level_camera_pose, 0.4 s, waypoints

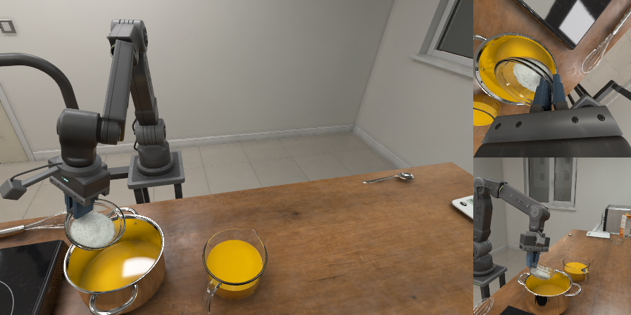R -298 391 386, -25 97 -4, -86 -20 47, 7. Camera 1487, 2 56 83, 100 -4 0
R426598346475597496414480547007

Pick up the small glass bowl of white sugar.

R428594344433575498429437532000
